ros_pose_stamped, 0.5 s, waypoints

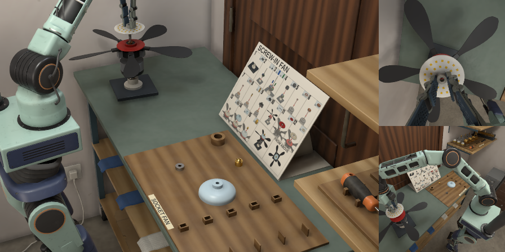R 488 412 286, 0 0 -100, 36 -93 0, 23. Base. Camera -299 -1432 1122, 41 73 -54, 87 -49 -1
pose: {position: {x: 0.4882, y: 0.4123, z: 0.2855}, orientation: {x: -0.983, y: -0.185, z: 0.000, w: 0.001}}
gripper: {position: 0.0225}
base: {forward: 0.0000, left: 0.0000, turn_left: 0.000}

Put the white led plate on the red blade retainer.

pose: {position: {x: 0.4882, y: 0.4125, z: 0.2793}, orientation: {x: -0.983, y: -0.184, z: 0.001, w: 0.001}}
gripper: {position: 0.0000}
base: {forward: -0.0001, left: 0.0002, turn_left: 0.000}
